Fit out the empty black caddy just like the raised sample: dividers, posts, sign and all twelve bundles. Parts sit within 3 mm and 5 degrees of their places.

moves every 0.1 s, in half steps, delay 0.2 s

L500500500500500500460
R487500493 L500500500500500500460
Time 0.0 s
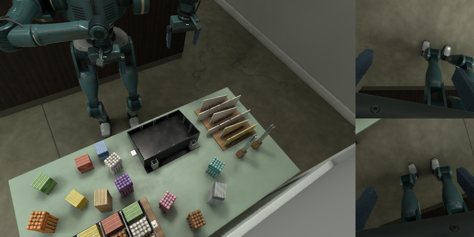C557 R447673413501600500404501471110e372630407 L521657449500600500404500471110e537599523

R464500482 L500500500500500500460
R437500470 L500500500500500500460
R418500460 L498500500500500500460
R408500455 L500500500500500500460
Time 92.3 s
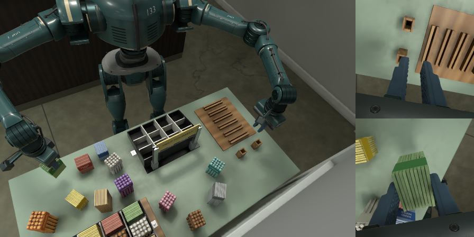C557 R408699324500600499412500548041e359635381 L603687366499600500448499585018e592629440

R594500564500512498500e533504473
R594500564500512500500e537502470
R594500564500514500500e548504465
R592500563500514500500
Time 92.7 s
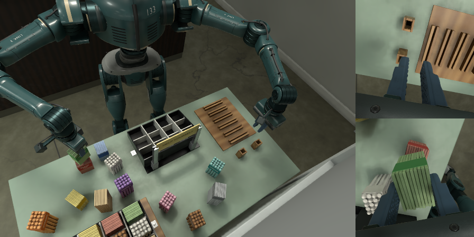C557 R431699340500600499418501557041e366636375 L602687366499600500448499585018e592629440

R592500561502512498500
R594500564502512498500
R594500562500514500500
R594498564500514500500
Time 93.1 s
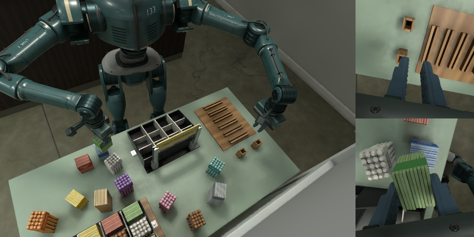C557 R448699351500600499423500563041e375638369 L602687366499600500448499585018e592629440

R592500561500512498500
R592500561500512498500
R594500562500514500500
R594498562500514500500e604502488
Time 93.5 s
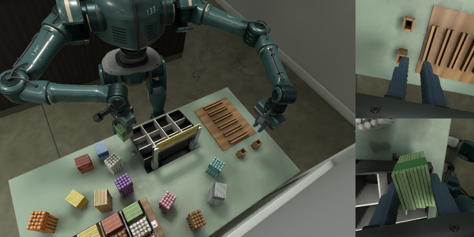C557 R471699366500600499430501571041e398642361 L602687366499600500448499585018e592629440

R594500562500512500500e605504496
R594500564500512498500
R594500564500512498500
R592500561500512498500
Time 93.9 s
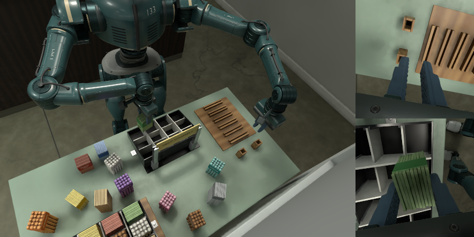C557 R489699378500600499436500577041e415643360 L603687366499600500448499585018e592629440

R594500562500512500500
R593502559498512500500
R579510552498512498500
R560524540500508498500
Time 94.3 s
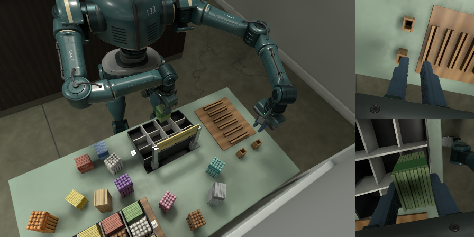C557 R509699392500600500444500583041e438645365 L602687366499600500448499585018e592629440

R534548521500504498500
R511570507
R500580498
R498578498
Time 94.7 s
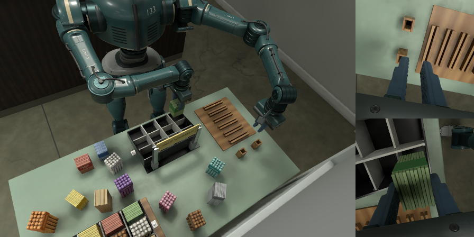C557 R522704401500600500449500586041e452648372 L603687366499600500448499585018e592629440

R500560500
R500538500
R500516500
R498506500
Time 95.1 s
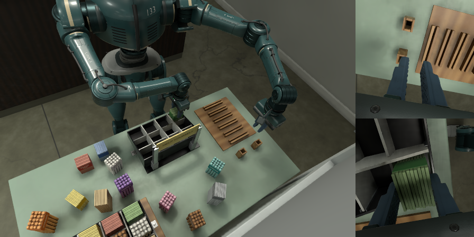C557 R522720400500600499449501586041e452655374 L602687366499600500448499585018e592629440

hold
hold
R500500500500500500514
hold
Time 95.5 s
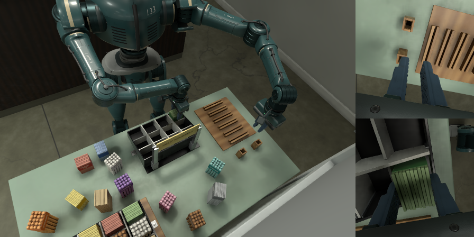C557 R522722400501600499449501586041e452656375 L602687366499600500448499585018e592629440

hold
hold
R500494500
R496472498
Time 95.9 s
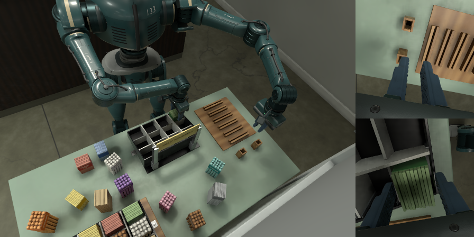C557 R522722400501600499449501586055e452656375 L602687366499600500448499585018e592629440

R487452491500500500510
R461452472
R432464455500502500500
R411480443
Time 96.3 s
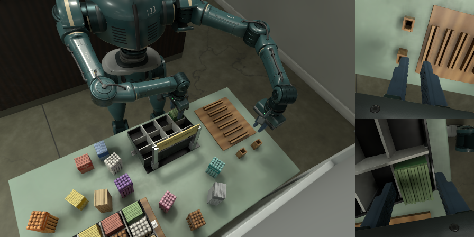C557 R521717400501600499449501586058e450653373 L603687366499600500448499585018e592629440

R407490441
R408494439502500502500
R408494439
R408496439
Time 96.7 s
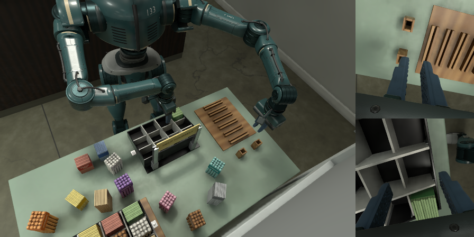C557 R502712387501600499450502586065e427649363 L602687366499600500448499585018e592629440

R408496439500502500500
R408496439
R410494439
R410494439
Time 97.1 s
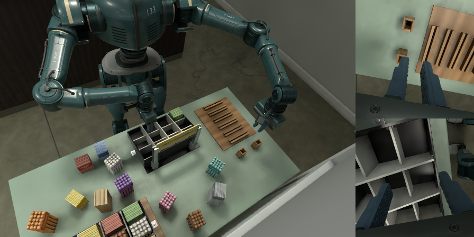C557 R482711374501600499450501587065e405646361 L602687366499600500448499585018e592629440

R410496439
R407496441500502502500
R408496439
R408494439
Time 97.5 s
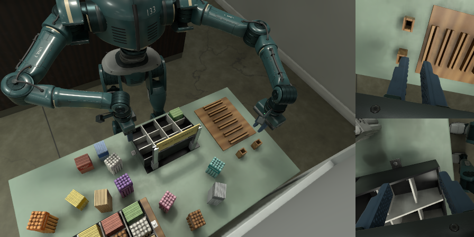C557 R465710362501600499450501587065e390643363 L603687366499600500448499585018e592629440

R408494439
R410494439
R410496437500502500500
R415504441
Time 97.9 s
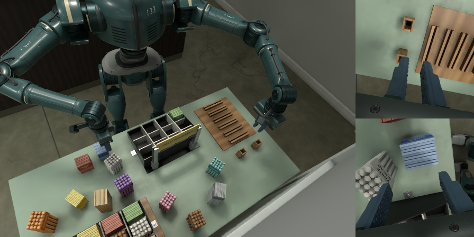C557 R443708347500600499451501587065e371639372 L602687366499600500448499585018e592629440

R427514451
R453526469
R479532486
R494524497
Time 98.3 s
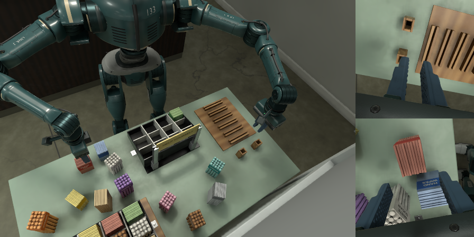C557 R426710336501600499452501587065e364639377 L602687366499600500448499585018e592629440

hold
hold
hold
R502514500
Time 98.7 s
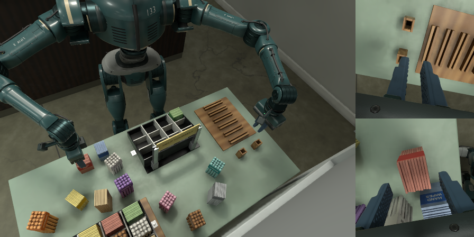C557 R425714335501600499452501587065e364640377 L603687366499600500448499585018e592629440

R502530500
R500542500
R500540500
R500534502
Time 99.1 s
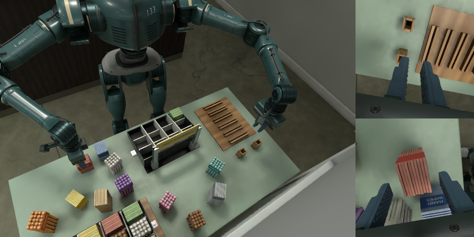C557 R425718335500600499452501587065e365641377 L603687366499600500448499585018e592629440

R500524500
R500514500
hold
R500500500
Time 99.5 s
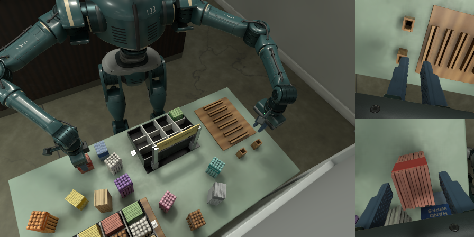C557 R425724335500600499452501587065e366644376 L602687366499600500448499585018e592629440

R500498500500500500472
hold
hold
hold
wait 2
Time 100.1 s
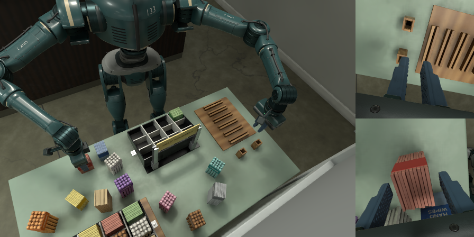C557 R425724335500600499452501587065e366644376 L602687366499600500448499585018e592629440

hold
hold
R500498500
R500490500
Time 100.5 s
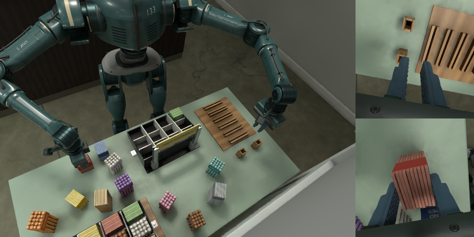C557 R425724335500600499452501587041e366644376 L602687366499600500448499585018e592629440

R500478500500500500495
R500470500e496482500
R500470500
R500480498
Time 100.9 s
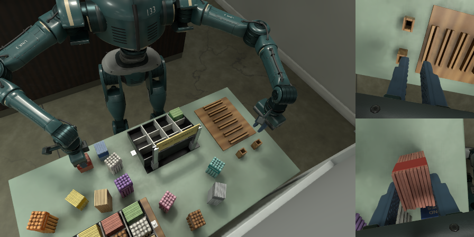C557 R425720335500600499452501587041e365642376 L602687366499600500448499585018e592629440

hold
hold
hold
R500474500
R502446500
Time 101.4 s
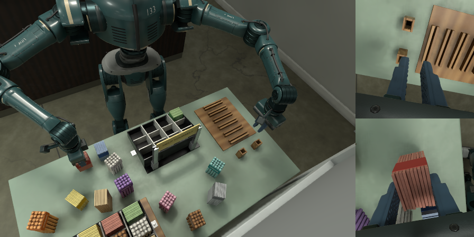C557 R425718335500600499452501587041e365641376 L602687366499600500448499585018e592629440

R506422505
R515416512
R543436528
R570466547
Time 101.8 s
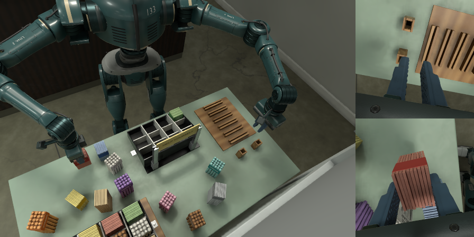C557 R425708335501600499451501587041e364638377 L602687366499600500448499585018e592629440

R587490559
R590498561e554500463
R590500561
R588498561500498500500
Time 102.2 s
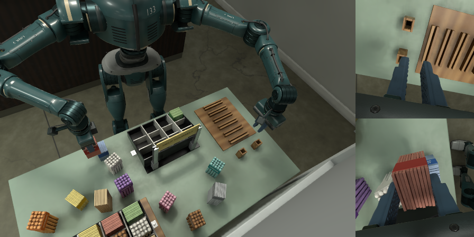C557 R438699344500600499452501587041e369636373 L603687366499600500448499585018e592629440

R588500561
R588500561
R590500561
R588500561
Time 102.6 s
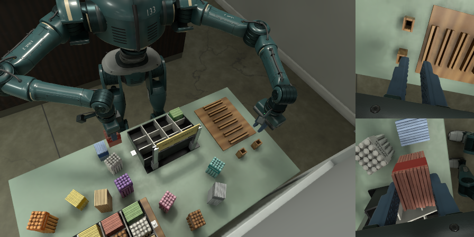C557 R457699357500600499451501587041e383637365 L602687366499600500448499585018e592629440

R588500561
R591500559500498498500
R591500559
R590500561
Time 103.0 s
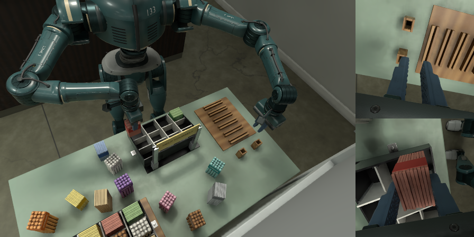C557 R479699372500600499451501587041e407640360 L602687366499600500448499585018e592629440

R588498561
R585502559
R572514547
R551532535500498498500
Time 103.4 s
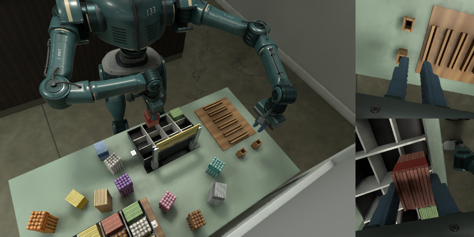C557 R498699385500600499450501587041e429642361 L603687366499600500448499585018e592629440

R526552517
R508570505
R500578500500500500500
R500572500
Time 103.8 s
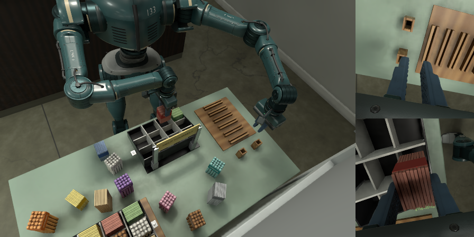C557 R507707391501600499449501586041e437648365 L603687366499600500448499585018e592629440

R500556500
R500536500
R498516500
R500504500
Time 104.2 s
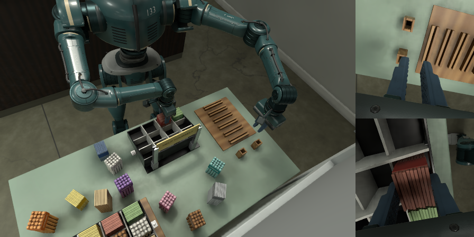C557 R507721391500600499450501586041e437654367 L603687366499600500448499585018e592629440

hold
R500500500
R500500500500500500514
hold
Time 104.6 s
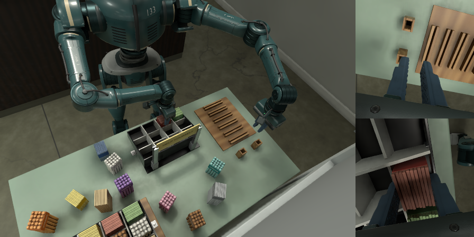C557 R507722391501600499450501586041e437654367 L602687366499600500448499585018e592629440

hold
hold
R500496500
R500472500
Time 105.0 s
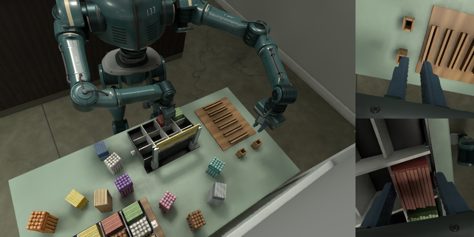C557 R507722391501600499450501586055e437654367 L602687366499600500448499585018e592629440

R496446496
R486428483500506500500
R471430467500512500510
R451454445500518500500
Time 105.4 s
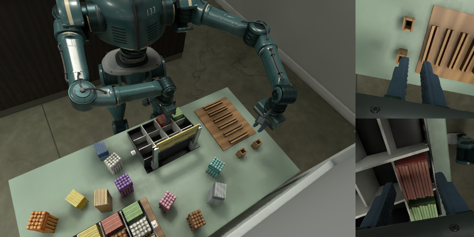C557 R507715391501600499450501586055e436651366 L603687366499600500448499585018e592629440

R435482425500524500500
R428500417502528502500
R426502416502528502500
R428502418500528500500
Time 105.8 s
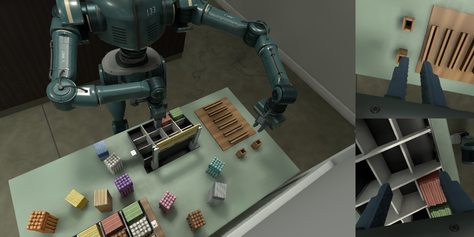C557 R493707375501600499466501594065e419645361 L602687366499600500448499585018e592629440

R428500417500528500500
R426500416500528500500
R426500414500528500500e433484507
R428502417500526502500
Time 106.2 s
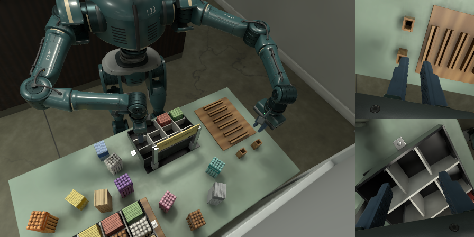C557 R480707360501600500483500599065e406644360 L602687366499600500448499585018e592629440

R426502414500528502500
R428502417500528500500
R426500416498528500500
R428502418498526500500
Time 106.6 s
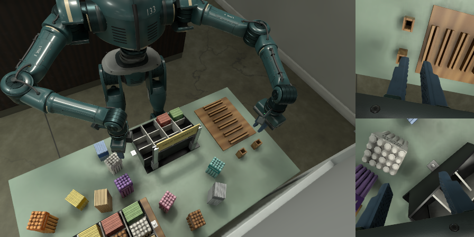C557 R464707342500600500504500600065e393642362 L603687366499600500448499585018e592629440

R426502416500528500500
R428500415500528500500
R426500414500528502500
R428500417500526502500
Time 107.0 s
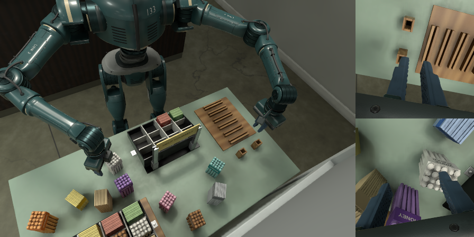C557 R448707324501600500524500597065e386641365 L602687366499600500448499585018e592629440

R430502417498526500500
R433508421498526500500
R440518432498522500500
R462528456498514502500
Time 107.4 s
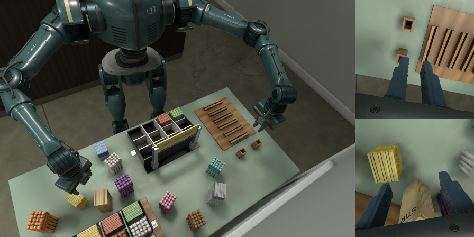C557 R433707307501600500542499591065e385641365 L602687366499600500448499585018e592629440

R486532483
R498522496
R502510500500500500500
hold
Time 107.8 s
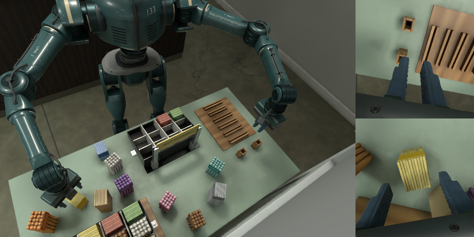C557 R426713299501600500550500586065e390643364 L603687366499600500448499585018e592629440

R500500500
R500502500
R500514500
R500528500
R500538498
